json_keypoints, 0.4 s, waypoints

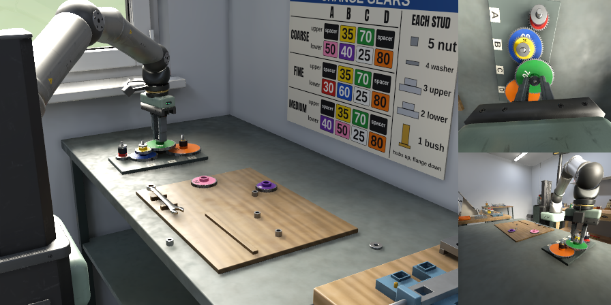R 530 -479 61, 0 0 -100, 98 18 -1, 22. Base. Camera -875 54 506, 84 -45 -32, -48 -88 -1
{"arm": {"points": [530.3, -479.1, 180.6, 509.2, -483.2, 60.7, 550.3, -475.6, 60.5]}, "base": [0.0, 0.0, 0.000]}

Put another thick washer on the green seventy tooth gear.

{"arm": {"points": [530.4, -479.1, 179.5, 503.8, -484.2, 59.7, 555.8, -474.6, 59.4]}, "base": [-0.4, 0.0, 0.000]}
